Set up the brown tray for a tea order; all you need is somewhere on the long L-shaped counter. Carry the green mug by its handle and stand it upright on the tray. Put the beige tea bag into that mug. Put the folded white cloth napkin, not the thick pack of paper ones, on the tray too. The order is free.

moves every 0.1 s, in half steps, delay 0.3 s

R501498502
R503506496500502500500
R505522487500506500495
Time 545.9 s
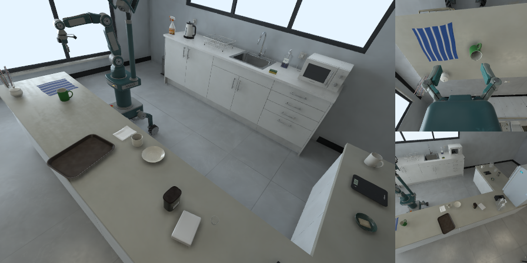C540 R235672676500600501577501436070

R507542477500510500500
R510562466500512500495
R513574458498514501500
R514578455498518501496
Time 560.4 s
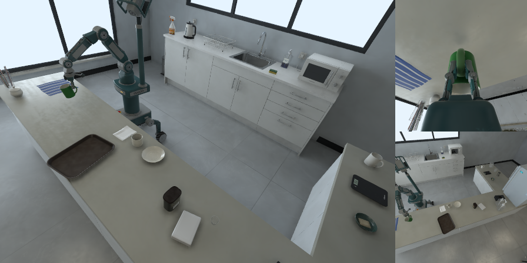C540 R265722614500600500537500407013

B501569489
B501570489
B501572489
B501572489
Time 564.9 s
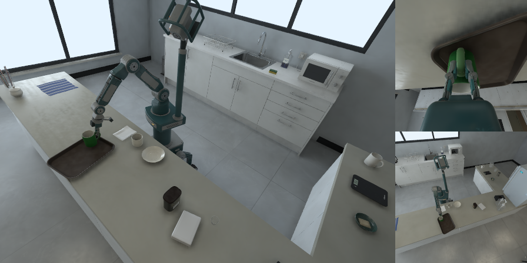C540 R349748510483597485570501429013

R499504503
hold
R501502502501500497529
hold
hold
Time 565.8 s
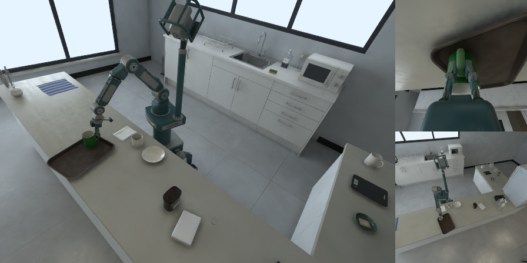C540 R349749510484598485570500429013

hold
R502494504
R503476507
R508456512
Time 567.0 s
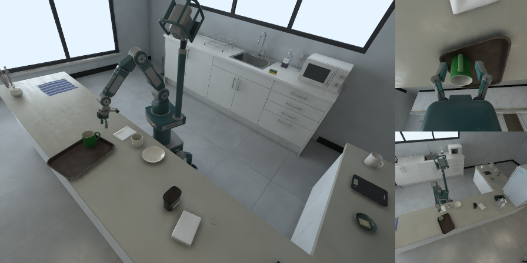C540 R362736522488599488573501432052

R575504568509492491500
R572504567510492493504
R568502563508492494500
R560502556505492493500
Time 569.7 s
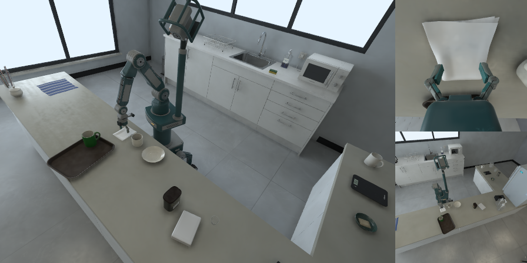C540 R387762539501600501586500448065

R501502502
hold
hold
R501502502498500501490
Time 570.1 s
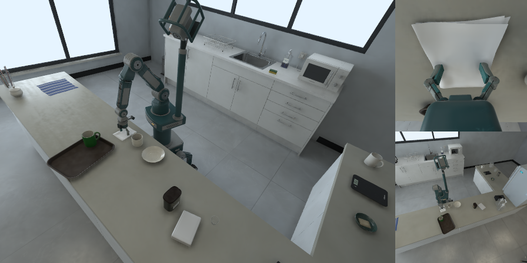C540 R387766539501600500586500448066

R501504502500500500490
R501500502500500500490
R502502504500500500490
R502502504500500500490
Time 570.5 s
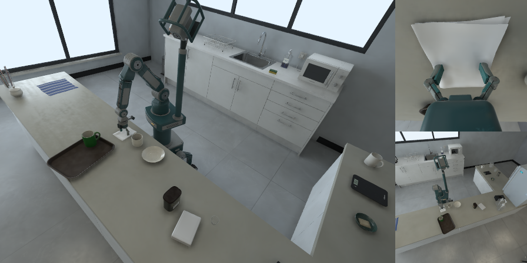C540 R387766539500600500586500449066

R502502504500500500490
R502504504500500500490
R502504504500500500490
R503504505502500499490
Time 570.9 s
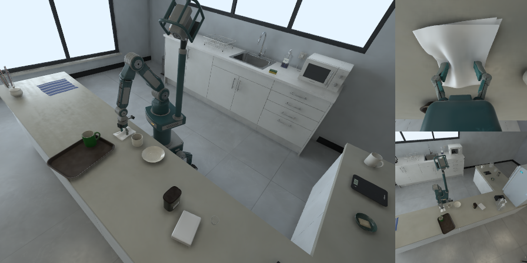C540 R387765538500600499586500449049

R503504505502500499490
R502506504500500500490
R500506504500500500490
R500506504500500500490
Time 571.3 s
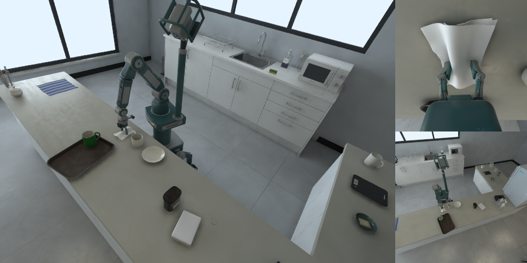C540 R387764538500600500586500449035

R503506505501500502490
R502508504501500502491
R501508502502500499494
R500506504
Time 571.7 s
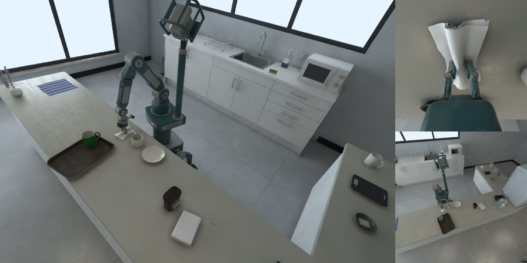C540 R387764538500600499586499449015

R501504506
R501486506
R503462505
R501442502
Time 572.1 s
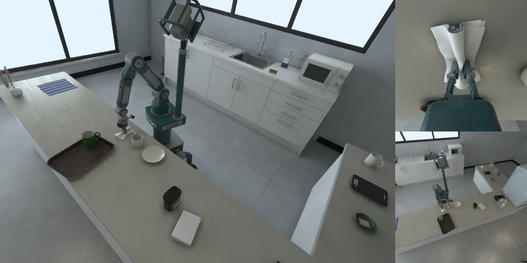C540 R387764538500600500586500449007

R501434502
R499442503
R499456503
R501474502
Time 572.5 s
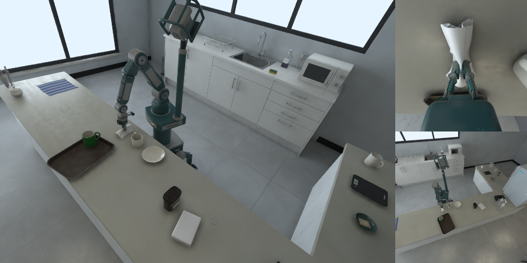C540 R387755539500600500586500449004

hold
hold
hold
hold
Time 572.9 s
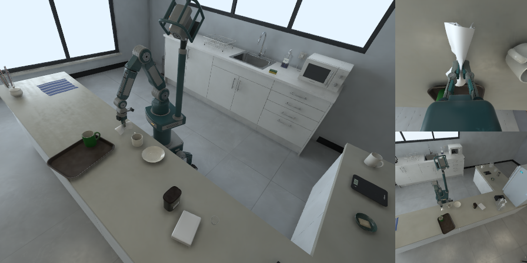C540 R387748539500600500586500449004

hold
R490484485
R478470464
R467462445
R458460431
R452470419
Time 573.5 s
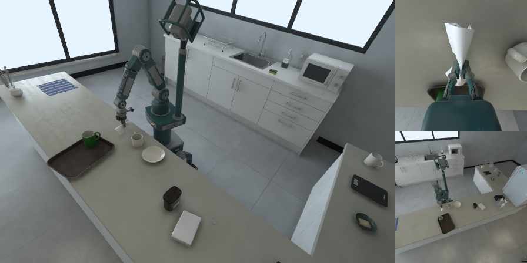C540 R386747537500600500586500449004

R449482413498498501500
R449492412498496501500
R449496413498496501500
R449496413498496501500
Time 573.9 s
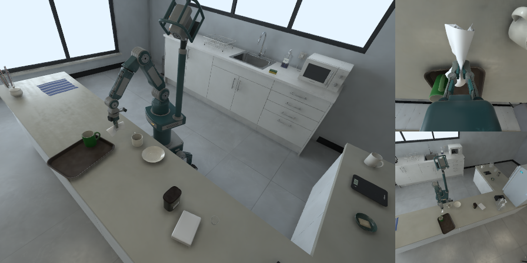C540 R377739522500600501586500449004

R449496412500496500500
R449496412500496500500
R449498412498496501500
R449498412
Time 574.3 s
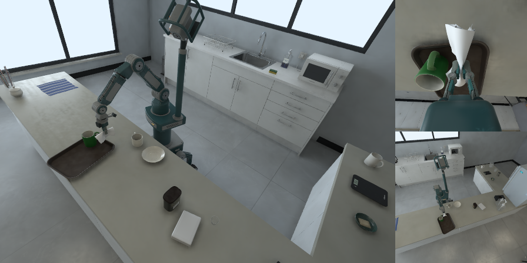C540 R366739502500600500587500451004

R448498414497496499500
R454496422
R457498430498498501500
R463510438499498503500
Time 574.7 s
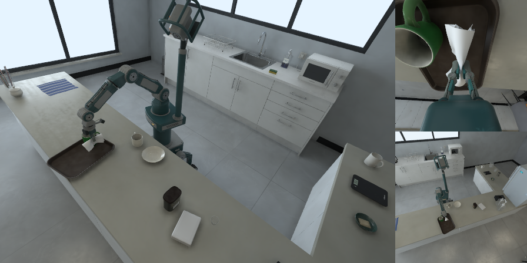C540 R354739482500600501589500454004

R470536452498498501500
R480556467498498501500
R491566486
R499562498
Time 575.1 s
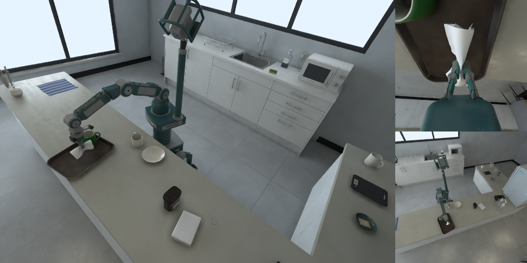C540 R344740465500600501590500456004

R499550503
R500540504
R502536504
R501526502
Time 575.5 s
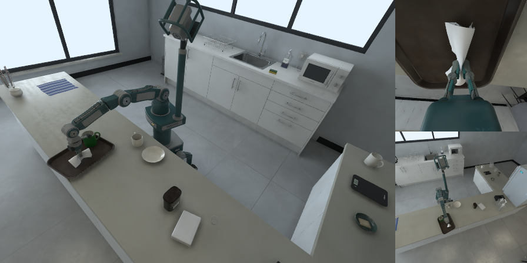C540 R342752461500600500590500456004

hold
R502504504
hold
hold
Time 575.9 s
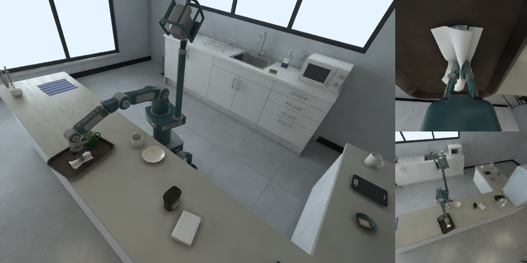C540 R342762461500600500590500456004

R500500504500500500514
R500500504500500500528
R501500502
R501500502500500500526
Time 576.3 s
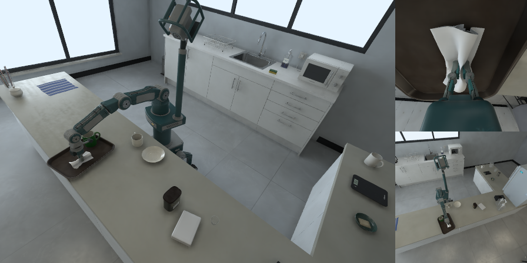C540 R342763461500600500590500456004

R501502502
R499502503500500500519
R501502502
R502502504500500500518
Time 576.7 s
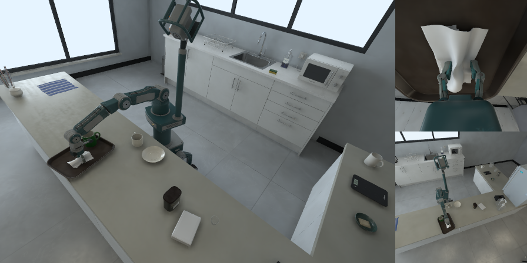C540 R342763461500600500590500456039

R502504504
hold
R502480504
R503452505
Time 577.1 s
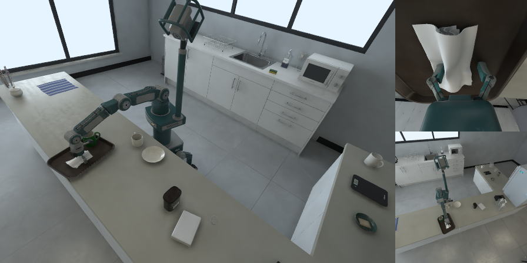C540 R342765461500600500590500456060

R503428507
R503416507
R504412509
R508414512
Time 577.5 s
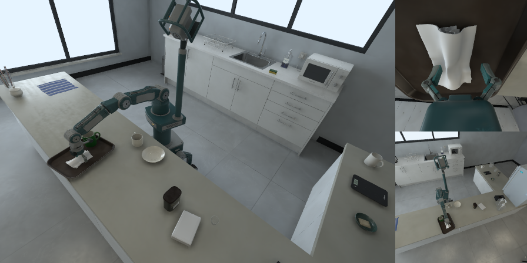C540 R342763461500600501590500456070

R514416520
R522420532
R535430550500504500500
R547440566499506498500
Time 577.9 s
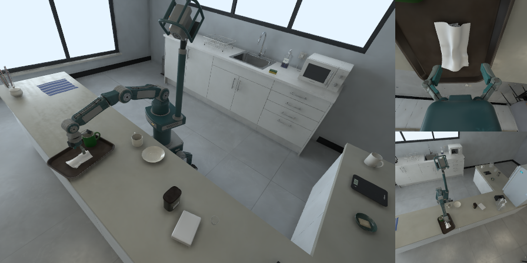C540 R343743462500600500590500456070

R556450575499506498500
R559458581500506500500
R560462582500506500500
R560462582502506499500
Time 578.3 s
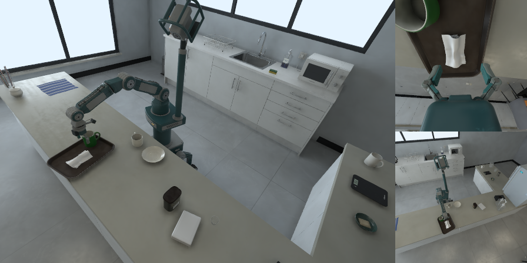C540 R351728472500600500589500454070

R559462581502506499500
R559464581502506499500
R559464581500506500500
R559462581500506500500
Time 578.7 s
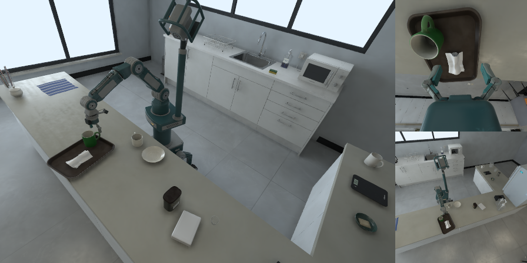C540 R364720490500600499587500450070

R559462581502506499500
R559462581502506499500
R559462581501506497500
R558464579501506497500
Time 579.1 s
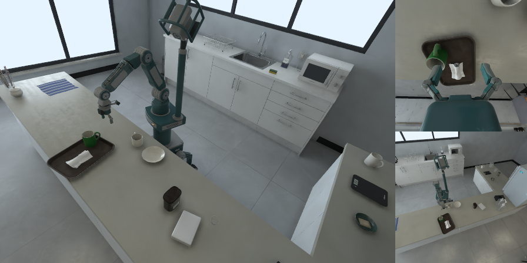C540 R375713505499600499585500447070

R550468571502506499500
R543472562
R530478543500502500500
R519484526
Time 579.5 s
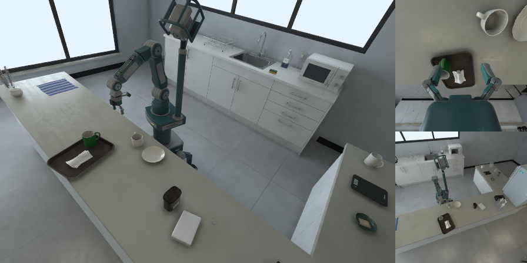C540 R388705522500600499582500443070

R509492514
hold
hold
hold
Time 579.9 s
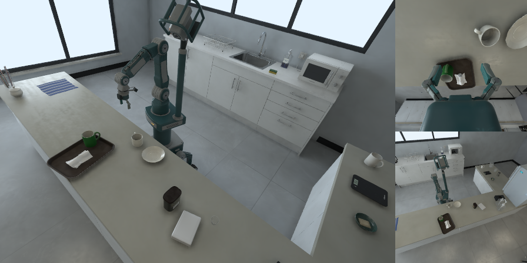C540 R397700534500600499581500441070

B500502501
B500505502
B500510505
B500515508
